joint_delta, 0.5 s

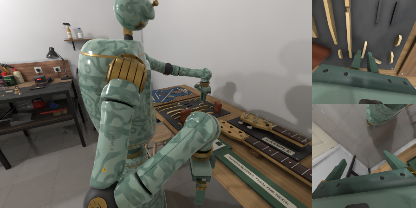R joints -16 39 18 142 155 165 138, 242 -361 86, -1 1 -100, 18 98 1, 110. L joints 65 40 -65 64 99 -101 62, 559 348 41, 0 0 -100, -19 98 0, 18. Torso joints 382. Base. Camera 101 -662 511, 7 90 -42, 99 -10 -4

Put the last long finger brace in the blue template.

L486489501478481525478500 B500500500
